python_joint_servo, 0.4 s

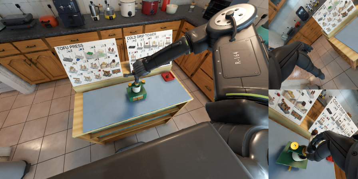R joints 113 35 -134 117 52 -60 110, 514 -158 1001, -2 0 -100, 97 -23 -2, 35, tips 13 15 105, 20 63 106, 5 63 105, -8 34 53, -18 33 48. L joints 67 124 -59 121 106 -57 1, 325 488 1186, 0 0 -100, -100 0 0, 81, tips 13 10 103, 18 -89 104, 3 -89 105, -11 -90 102, -24 -88 86. Torso joints 804. Base. Head -17 54. Camera 122 -20 1464, 56 -17 -81, -29 -96 0
right.servo_j([1.966, 0.607, -2.347, 2.037, 0.904, -1.055, 1.921])
right.gripper.move(0.035)
right.move_thumb(0.013, 0.015, 0.105)
right.move_index(0.020, 0.063, 0.106)
right.move_middle(0.005, 0.063, 0.105)
right.move_ring(-0.008, 0.034, 0.053)
right.move_little(-0.018, 0.033, 0.048)
left.servo_j([1.173, 2.167, -1.025, 2.116, 1.857, -0.988, 0.022])
left.gripper.move(0.081)
left.move_thumb(0.013, 0.010, 0.103)
left.move_index(0.018, -0.089, 0.104)
left.move_middle(0.003, -0.089, 0.105)
left.move_ring(-0.011, -0.090, 0.102)
left.move_little(-0.024, -0.088, 0.086)
torso.move(0.804)
base.move(0.000, 0.000, 0.000)
head.move(-0.299, 0.949)

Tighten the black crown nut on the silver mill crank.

right.servo_j([1.898, 0.863, -2.277, 1.939, 1.221, -0.495, 0.610])
right.move_ring(-0.008, 0.034, 0.055)
right.move_little(-0.018, 0.033, 0.049)
left.servo_j([1.173, 2.166, -1.029, 2.115, 1.854, -0.985, 0.020])
torso.move(0.805)
